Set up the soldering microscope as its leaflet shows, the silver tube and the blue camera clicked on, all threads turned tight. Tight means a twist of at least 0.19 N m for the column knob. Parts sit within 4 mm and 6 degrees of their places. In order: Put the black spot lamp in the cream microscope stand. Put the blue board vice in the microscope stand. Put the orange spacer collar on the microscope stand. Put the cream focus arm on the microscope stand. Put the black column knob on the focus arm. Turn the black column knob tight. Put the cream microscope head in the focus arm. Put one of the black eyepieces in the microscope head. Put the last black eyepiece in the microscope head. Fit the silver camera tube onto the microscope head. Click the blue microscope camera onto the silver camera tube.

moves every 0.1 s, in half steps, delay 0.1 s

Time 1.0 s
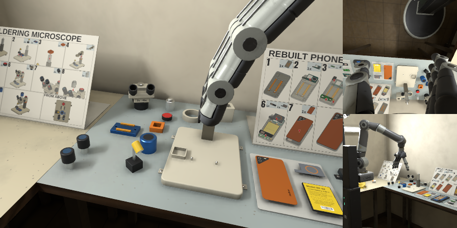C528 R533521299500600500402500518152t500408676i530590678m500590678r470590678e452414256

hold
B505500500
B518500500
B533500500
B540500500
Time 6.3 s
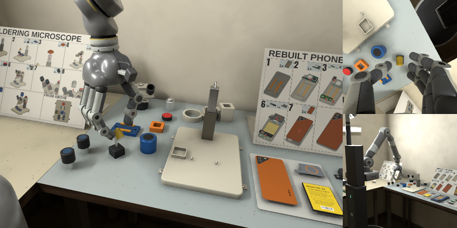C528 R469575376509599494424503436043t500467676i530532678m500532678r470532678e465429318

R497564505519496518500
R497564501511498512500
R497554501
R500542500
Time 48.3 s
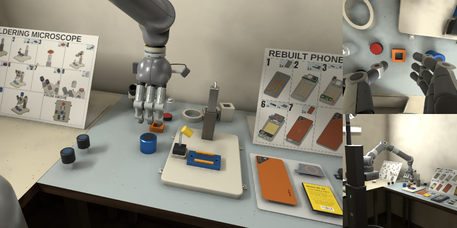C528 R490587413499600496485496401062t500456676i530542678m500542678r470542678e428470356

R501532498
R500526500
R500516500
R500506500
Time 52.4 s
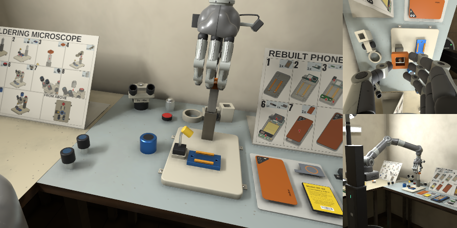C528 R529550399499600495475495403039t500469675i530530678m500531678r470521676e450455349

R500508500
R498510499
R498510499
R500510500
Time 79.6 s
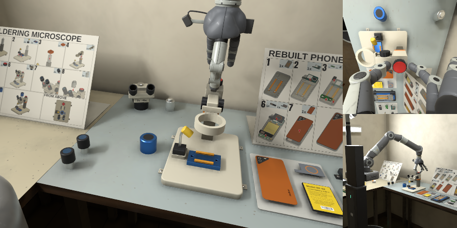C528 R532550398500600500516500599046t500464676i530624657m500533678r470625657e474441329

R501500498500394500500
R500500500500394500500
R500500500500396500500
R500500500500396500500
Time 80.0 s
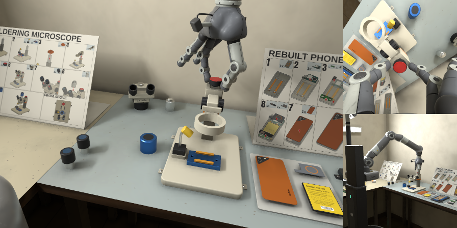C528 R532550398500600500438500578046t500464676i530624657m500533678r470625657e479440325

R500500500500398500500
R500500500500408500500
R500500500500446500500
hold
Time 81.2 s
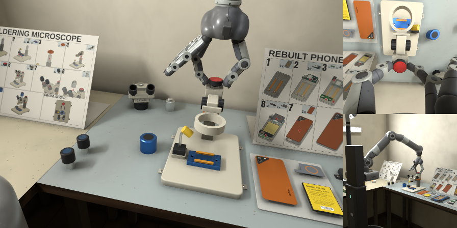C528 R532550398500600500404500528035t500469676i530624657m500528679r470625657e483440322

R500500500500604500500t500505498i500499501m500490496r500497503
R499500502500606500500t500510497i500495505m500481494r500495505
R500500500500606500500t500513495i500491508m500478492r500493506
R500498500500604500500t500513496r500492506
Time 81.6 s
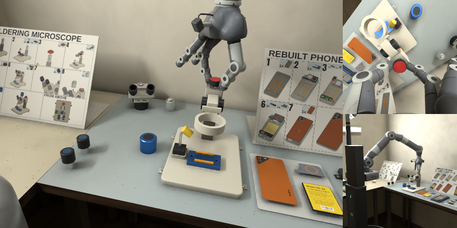C528 R532550398500600500451500587032t500471676i530623659m500526678r470623659e479440325

R500498500500604500500t500514496i500492506r500492506
R500498500500606500500i500492506r500492506e470504523
R498498499500606500500i500492506r500492505
R498498499500604500500i500493505m500479493r500492505
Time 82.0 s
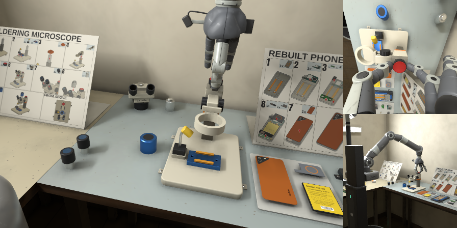C528 R532550398500600500530500595031t500471676i530613667m500526678r470613666e473441330

R500498500500604500500i500497502r500492505
R499498502500606500500r500492505
R499498502500606500500r500492505
R499498502500604500500
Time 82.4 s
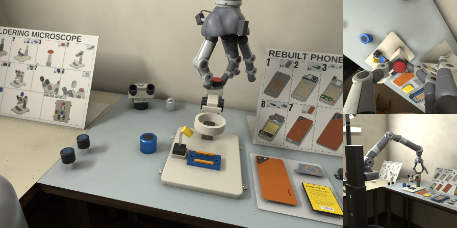C528 R532550398500600500585500552031t500471676i530607671m500526678r470605671e467442334

R499498502500604500500
R499498502500606500500
R499498502500606500500
R499498502500604500500
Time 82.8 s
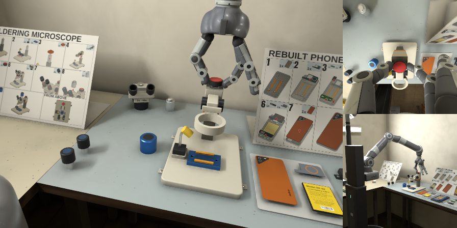C528 R532550398500600500593500464031t500471676i530606672m500526678r470598675e461445339

R499498502500604500500
R499498502500606500500e468528529
R502498501500606500500
R502498501500606500500
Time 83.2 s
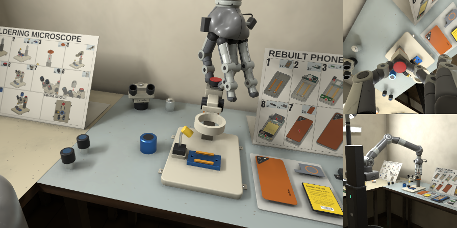C528 R532550398500600500538500407031t500472676i530606672m500526678r470598676e455450344

R500498500500606500500
R500498500500604500500
R500498500500604500500
R500498500500606500500
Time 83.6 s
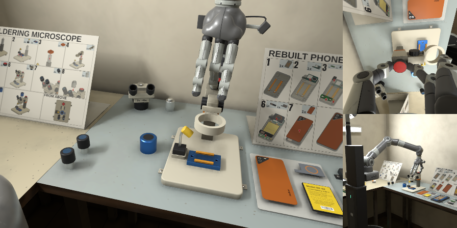C528 R532550398500600500458500409031t500472676i530606672m500526678r470598676e449457350

R500498500500606500500
R500498500500598500500
R500498500500560500500
R500498500500520500500
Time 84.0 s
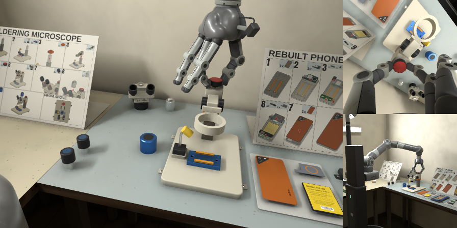C528 R532550398500600500409500458031t500472676i530606672m500526678r470598676e444466355

hold
hold
R500498500500494500500t500507498i500501499m500489497
R500498500500486500500t500499500i500501500m500499500
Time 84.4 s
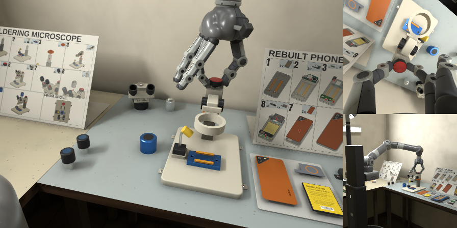C528 R532550398500600500403500475031t500472676i530606672m500526678r470598676e444468356

R500498500500460500500t500498500i500501500m500501500
R500498500500432500500t500497500m500502500
R501498498500410500500t500497500m500504500
R501500498500394500500t500494500i500505497m500506500r500508496
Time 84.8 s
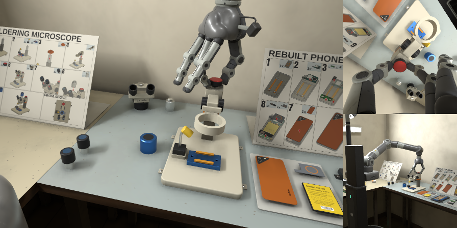C528 R532550398500600500415500447036t500469676i530606672m500528679r470598676e445464354

R500500500501388498500t500496500i500512491m500505499r500515491
R500500500501388498500i500509494m500503499r500514491
R500500500500388500500i500512490r500511492
R500498500500388500500i500510492r500511492
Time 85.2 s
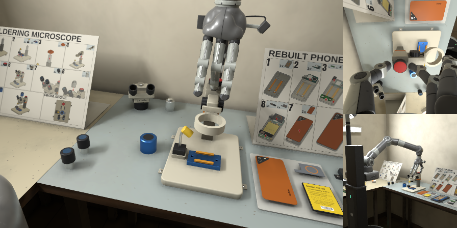C528 R532550398500600500483500401046t500465676i530614666m500534678r470610669e451454348

R500498500500388500500i500508493r500511491
R498500499500388500500i500505496e527478477
R500500500500388500500r500505496
R500500500500388500500i500503497
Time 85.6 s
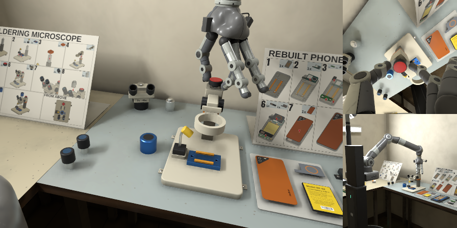C528 R532550398500600500565500424046t500464676i530622659m500534678r470622659e457448342

R500498500500390500500i500502498
R500498500499390502500
R500500500499390502500i500503497
R500500500502392501500i500503497
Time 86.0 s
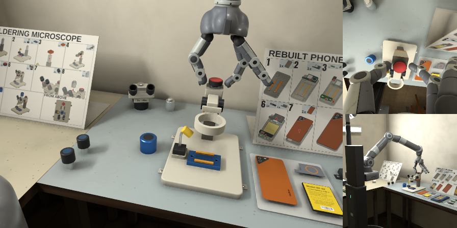C528 R532550398500600500599500489046t500464676i530623659m500534678r470625657e464444336

R498500499502394501500
R499498497500394500500
R500500500500394500500
R500500500500394500500
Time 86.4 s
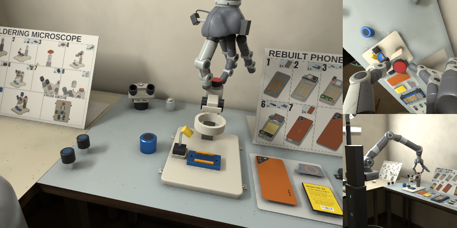C528 R532550398500600500567500574046t500464676i530622659m500534678r470625657e470441331

R501500498500394500500
R500500500500394500500
R502500501500394500500
R500500500500392500500
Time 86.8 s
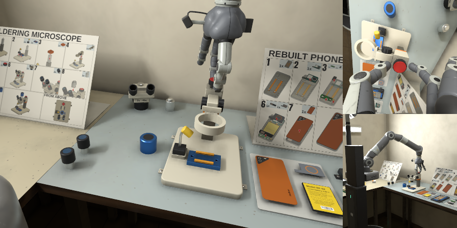C528 R532550398500600500491500600046t500464676i530622659m500534678r470625657e476440327

R500500500500394500500
R500498500500394500500
R500498500500394500500e518500488
R500500500500394500500
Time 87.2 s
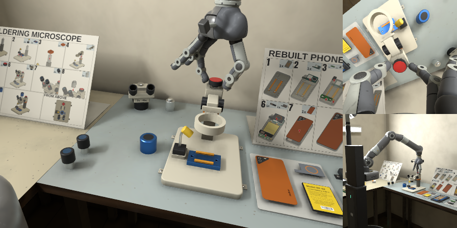C528 R532550398500600500420500560046t500464676i530622659m500534678r470625657e482440323

R500500500500410500500
R500500500500452500500
hold
hold
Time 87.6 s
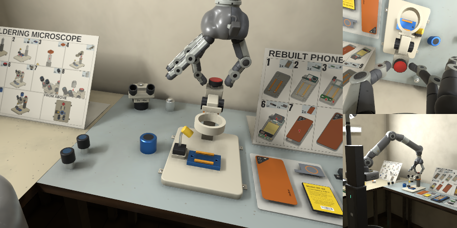C528 R532550398500600500400500502046t500464676i530622659m500534678r470625657e485440321

hold
Rt500505500i500502498m500494500
R500500500500506500500m500490500
R500500500500528500500t500505500m500495500
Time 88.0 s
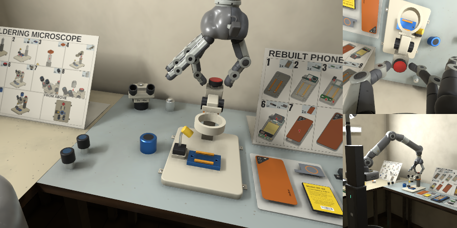C528 R532550398500600500400500502045t500465676i530622659m500533678r470625657e485440321

R500500500500556500500t500505500m500495500
R500500500500582500500t500505500m500501500
R500500500500598500500t500503499m500495499
R500500500500604500500t500507497i500499500m500486496r500496503
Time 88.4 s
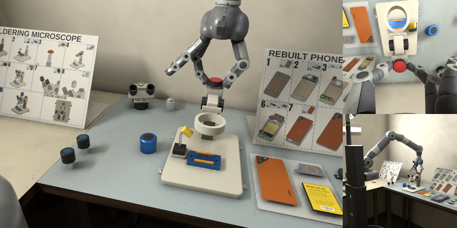C528 R532550398500600500409500541035t500470676i530621660m500528678r470625657e482440323

R500500500500606500500t500512496i500496503m500478493r500493506
R500500500500606500500t500513496i500493505m500479493r500493506
R500498500500606500500t500514496i500494504m500479493r500492506
R500498500500606500500i500497502r500492506
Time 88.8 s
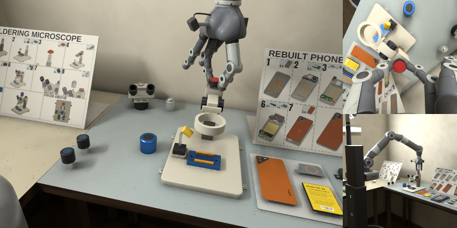C528 R532550398500600500468500595032t500471676i530613667m500526678r470619662e478440326

R498498499500606500500i500499500r500492506
R498498499500606500500r500492505
R500498500500606500500r500492505
R500498500500604500500e470510523
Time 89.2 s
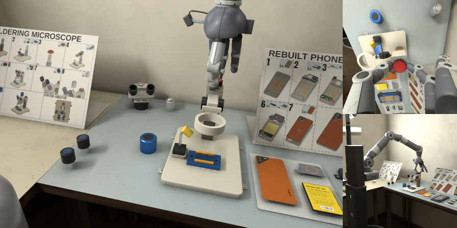C528 R532550398500600500547500588032t500471676i530604673m500526678r470610669e472441330

R497498501500604500500i500505497r500493504
R499498502500606500500
R499498502500606500500
R499498502500606500500r500497501
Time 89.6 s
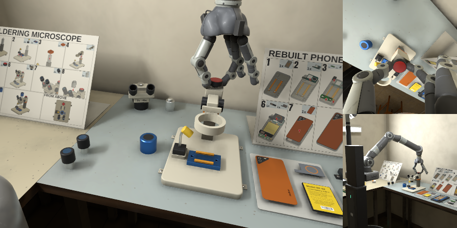C528 R532550398500600500597500526032t500471676i530605672m500526678r470601674e466443335

R499498502500606500500
R499498502500606500500r500497501
R499498502500606500500r500496501
R499498502500606500500
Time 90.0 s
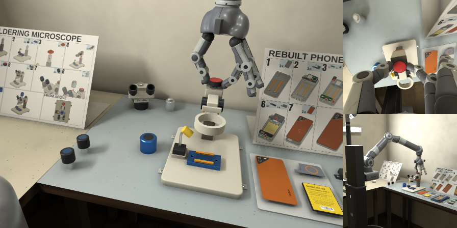C528 R532550398500600500585500447032t500471676i530608671m500526678r470598675e460446340

R501498503500606500500
R502498501500606500500
R502498501500606500500
R502498501500606500500e470536530
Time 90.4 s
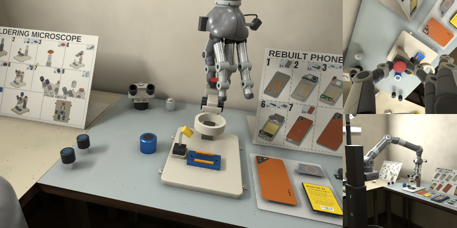C528 R532550398500600500519500402032t500472676i530608671m500526678r470594676e454451345

R500498500500606500500
R500498500500606500500
R502498501500606500500
R500498500500606500500
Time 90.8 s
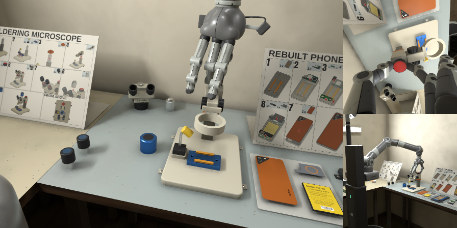C528 R532550398500600500441500419032t500472676i530608671m500526678r470594676e447460352

R500498500500598500500
R500498500500560500500
hold
R500498500500502500500
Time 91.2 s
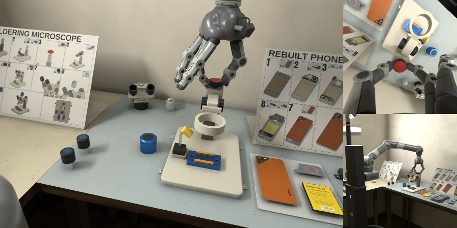C528 R532550398500600500404500473032t500472676i530608671m500526678r470594676e444468356

hold
Rt500510497m500483494
R500498500500494500500t500503499m500494498
R500498500500486500500t500499500m500501500
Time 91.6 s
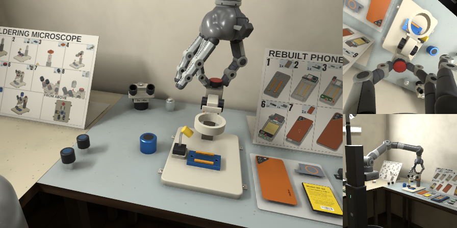C528 R532550398500600500403500475032t500471676i530608671m500526678r470594676e444468356

R500498500500462500500t500498500m500502500
R501498498500432500500t500497500m500503500
R501500498501408498500t500496500m500504500
R501500498501394498500t500494500i500508494m500505500r500514493
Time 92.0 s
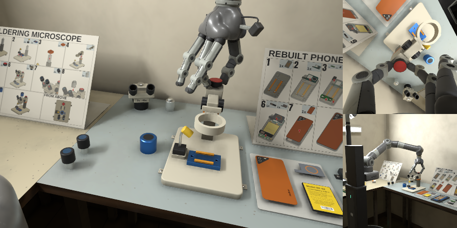C528 R532550398500600500421500439038t500469676i530608671m500530679r470594676e446464354

R498500499500390500500t500496500i500507495r500517491
R500498500500388500500i500513490r500521488
R500498500500388500500i500510492r500515490
R500498500500388500500i500506495r500512491
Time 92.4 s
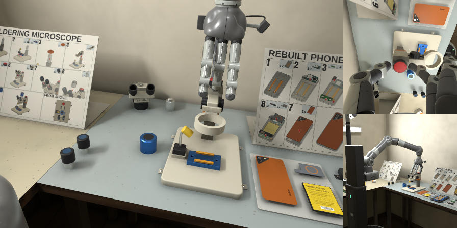C528 R532550398500600500494500400046t500464676i530617664m500534679r470614666e451455348

R500500500500388500500i500506495r500508493
R500500500500388500500
R500500500500388500500
R500498500500388500500i500502498
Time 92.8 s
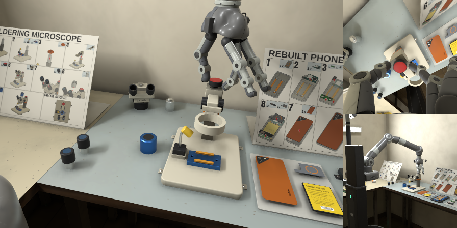C528 R532550398500600500573500431047t500464676i530623658m500534679r470623658e458448342

R500498500500388500500
R498500499499388502500r500501500
R500500500499390502500
R500500500502394501500
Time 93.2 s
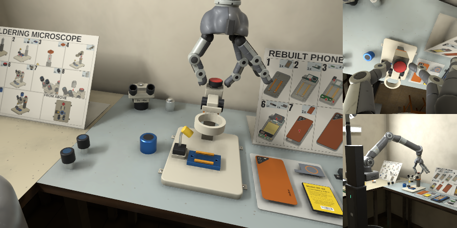C528 R532550398500600499599500511047t500464676i530625657m500534679r470625657e465444336

R500500500502394501500e522490481
R499500497500394500500
R500500500500394500500
R500498500500394500500
